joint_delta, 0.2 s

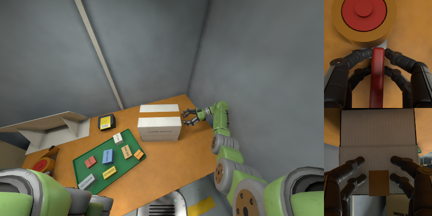R joints 21 34 15 38 112 -139 -140, 588 -169 158, -3 88 -47, -100 -3 0, 44, tips 19 -30 146, 18 30 147, -18 30 147, -18 -31 147. L joints 84 1 38 53 52 -89 60, 236 707 35, 44 26 -86, 52 -85 1, 16, tips 18 16 146, 18 -15 146, -18 -16 146, -18 16 146. Torso joints 744. Base. Head 0 48. Camera 112 2 809, 67 0 -74, 0 -100 0

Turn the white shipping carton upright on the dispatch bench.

R500500500500500500500501t500500500i500501500m500501500r500500500 L500496501505498504497501t500501500i500499500m500499500r500501500 B500500500
